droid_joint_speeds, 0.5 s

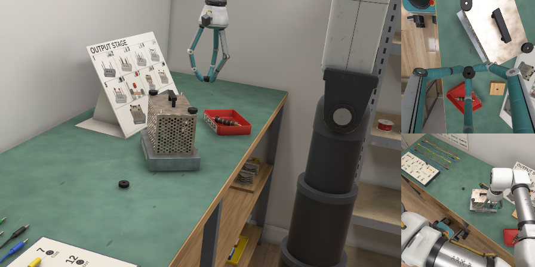R joints 69 81 -81 114 -98 81 -118, 382 -361 227, 0 0 -100, 88 -48 0, 19, tips 0 -15 198, 15 8 199, -13 8 199. Torso joints 541. Base. Camera 8 906 560, 27 -89 -36, -94 -32 9

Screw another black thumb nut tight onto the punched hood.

[0.15, -0.23, -0.10, -0.32, 0.03, 0.04, -1.13, 0.98, 0.000, -0.002, 0.001, 0.000, 0.002, 0.000, 0.000, 0.000, 0.000, 0.001, 0.000, 0.000, 0.000]
